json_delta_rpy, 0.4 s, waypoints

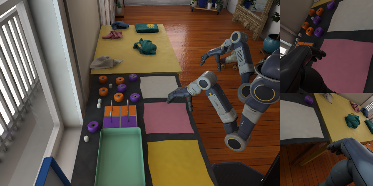R 445 -157 182, 0 0 -100, 100 0 0, 96, tips 15 -12 123, 21 106 124, 4 106 125, -13 107 122, -28 104 102. L 422 199 118, 0 0 -100, -100 0 0, 96, tips 15 12 123, 21 -106 124, 4 -106 125, -13 -107 122, -28 -104 102. Base. Camera 11 1005 848, 52 -61 -60, -76 -65 0

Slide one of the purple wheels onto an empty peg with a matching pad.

{"right": {"position": {"x": -0.4, "y": 0.6, "z": -0.1}}, "left": {"position": {"x": -0.4, "y": 0.6, "z": 0.5}}, "base": {"forward": 4.4, "left": -3.4, "turn_left": 0.9}}
